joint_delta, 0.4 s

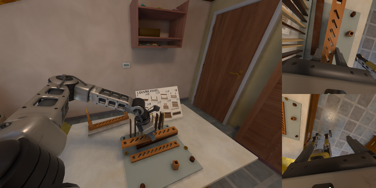R joints 122 58 -86 119 -59 108 -113, 320 -220 411, 0 0 -100, 0 -100 0, 110. L joints 104 66 -121 118 -102 52 23, 433 246 165, 30 -19 -94, -54 -84 0, 38. Torso joints 474. Base. Head 39 25. Camera 112 58 581, 70 57 -42, 63 -78 0

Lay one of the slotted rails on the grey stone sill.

R498502499503497497500500 L542634537445604578295492 T502 B500500500
